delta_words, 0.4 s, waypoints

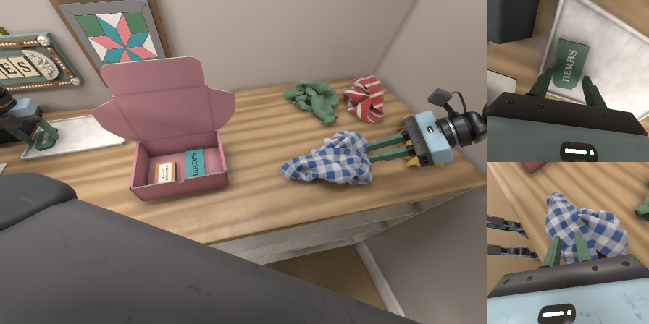R 323 359 290, -69 70 17, 23 0 97, 27. L -646 438 412, -1 100 -1, 92 1 40, 58. Base. Head 18 54. Camera 467, 0 81 59, 100 0 0

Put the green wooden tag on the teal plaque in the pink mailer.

R right 0 L down 10 tipaway 0 B500500500
